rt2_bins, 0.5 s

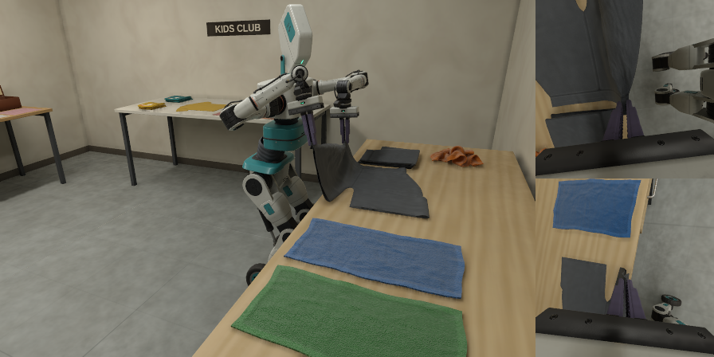R 342 -468 1039, 26 -15 -95, -97 -4 -26, 6. L 365 -32 931, 8 0 -100, -100 -1 -8, 8. Base. Camera 789 -1797 1436, -41 84 -36, 90 43 -3

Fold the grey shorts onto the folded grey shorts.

0 151 128 138 124 120 129 255 137 128 136 128 128 128 244 128 128 128
